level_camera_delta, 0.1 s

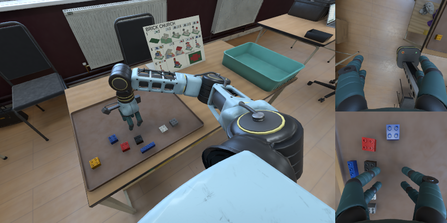R -156 482 348, -5 100 -4, -59 1 81, 44, tips 19 -30 132, 19 30 131, -19 30 131, -19 -30 131. L -482 242 -65, 0 100 0, 72 0 70, 112, tips 19 66 131, 19 -66 131, -19 -66 131, -19 66 131. Head -44 50. Camera 557, 0 77 64, 100 0 0

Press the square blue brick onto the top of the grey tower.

R445508463499499502499t500500500i500500501m500500500r500499500 L500500500500500500500
